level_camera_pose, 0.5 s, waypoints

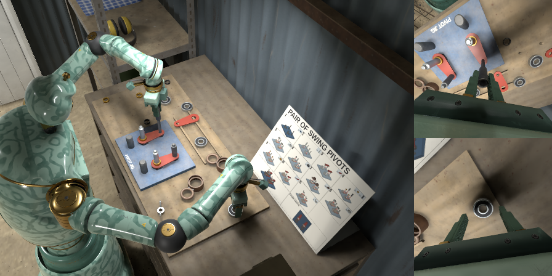R 89 1169 712, 0 100 0, 15 0 -99, 70. L -201 1064 1066, 0 100 0, 20 0 98, 20. Base. Camera 1233, -1 75 66, 100 1 0
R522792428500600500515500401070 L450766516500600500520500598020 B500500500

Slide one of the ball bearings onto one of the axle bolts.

R522799428500600500515500401070 L449771517500600500520500598000
